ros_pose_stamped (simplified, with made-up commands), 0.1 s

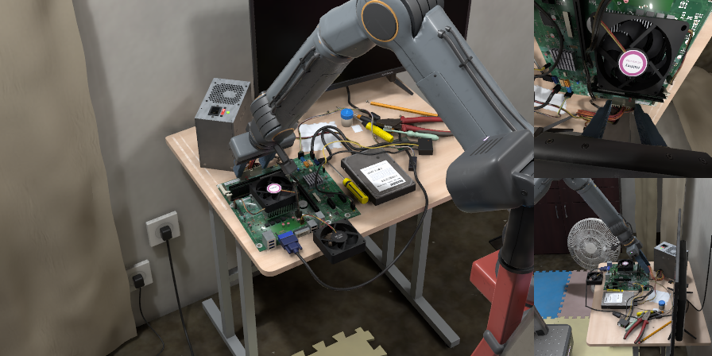R 767 191 34, 51 -3 -86, 5 100 -1, 50. Camera -564 814 1312, 67 -33 -67, -48 -88 -4
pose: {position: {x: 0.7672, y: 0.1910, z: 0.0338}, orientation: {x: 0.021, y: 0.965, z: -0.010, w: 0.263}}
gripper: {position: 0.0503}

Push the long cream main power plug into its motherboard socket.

pose: {position: {x: 0.7658, y: 0.1921, z: 0.0241}, orientation: {x: 0.022, y: 0.965, z: -0.008, w: 0.262}}
gripper: {position: 0.0404}
